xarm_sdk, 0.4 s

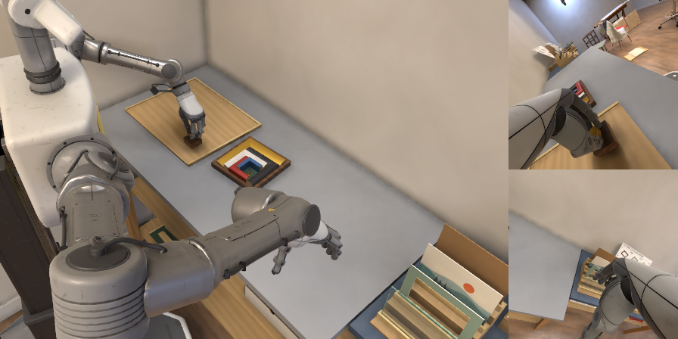R 428 -419 377, 0 0 -100, 100 0 0, 104, tips 9 -10 133, 25 112 135, 6 113 135, -11 113 131. L 455 401 71, 0 0 -100, -30 95 0, 13, tips 16 -35 134, 25 -63 135, 7 -64 135, -11 -44 69. Base. Camera 81 -916 1194, 31 65 -69, 91 -42 1
right.set_servo_cartesian([427.9, -418.6, 377.4, -179.9, 0.1, 90.0])
right.set_gripper_position(850)
right.move_thumb(8.8, -10.0, 133.1)
right.move_index(24.9, 112.3, 134.9)
right.move_middle(6.5, 112.7, 135.3)
right.move_ring(-11.4, 113.1, 131.3)
left.set_servo_cartesian([455.0, 401.4, 70.8, 179.9, 0.0, -162.7])
left.set_gripper_position(103)
left.move_thumb(15.9, -34.7, 134.1)
left.move_index(25.4, -62.5, 135.0)
left.move_middle(6.8, -64.4, 135.4)
left.move_ring(-10.6, -43.7, 68.6)
base.move(0.0, 0.0, 0.0)

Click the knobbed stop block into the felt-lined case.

right.set_servo_cartesian([427.8, -418.6, 377.5, -179.9, 0.0, 90.0])
right.move_index(24.9, 112.2, 134.9)
right.move_middle(6.5, 112.7, 135.4)
left.set_servo_cartesian([457.4, 396.5, 99.8, 179.9, 0.0, -162.7])
left.set_gripper_position(1)
left.move_thumb(17.0, -44.9, 131.2)
left.move_index(24.6, -57.9, 134.2)
left.move_middle(6.9, -58.5, 132.6)
left.move_ring(-10.6, -44.3, 63.6)
base.move(0.0, 0.1, 0.0)
